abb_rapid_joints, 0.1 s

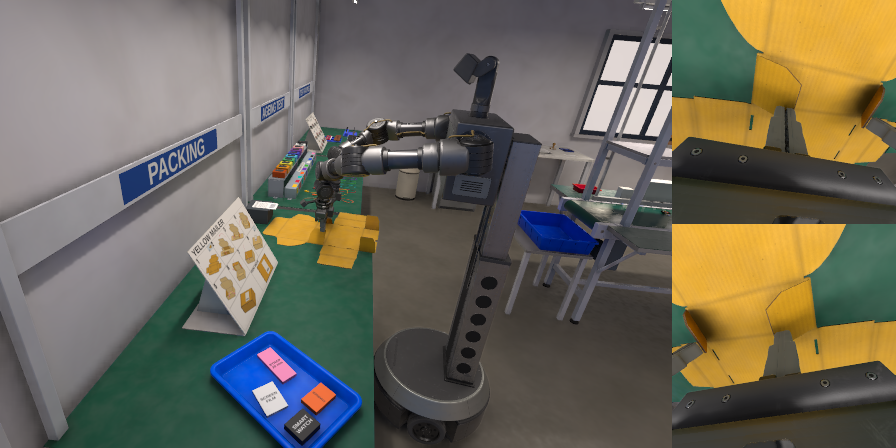R joints 81 16 -114 66 -53 10 -38, 599 -146 63, -1 21 -98, 3 -98 -21, 0. L joints 80 -1 -114 57 -54 10 -25, 592 10 64, 1 -21 -98, 5 -98 21, 2. Torso joints 833. Base. Camera 254 1450 774, 17 -89 -42, -97 -23 8
T_ROB_R: MoveAbsJ [81.3,16.1,-114.1,66.2,-53.0,10.1,-38.4], vmax, fine, tool0;
T_ROB_R: g_MoveTo 0.0;
T_ROB_L: MoveAbsJ [80.2,-0.8,-114.2,56.8,-53.7,9.5,-25.0], vmax, fine, tool0;
T_ROB_L: g_MoveTo 1.8;
Set_torso [833.2];
Set_base [0.0,0.0,0.0];

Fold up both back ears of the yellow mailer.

T_ROB_R: MoveAbsJ [80.5,17.5,-108.6,73.3,-56.9,5.3,-22.1], vmax, fine, tool0;
T_ROB_R: g_MoveTo 40.0;
T_ROB_L: MoveAbsJ [81.2,4.2,-109.5,71.4,-57.8,0.4,-8.9], vmax, fine, tool0;
T_ROB_L: g_MoveTo 41.8;
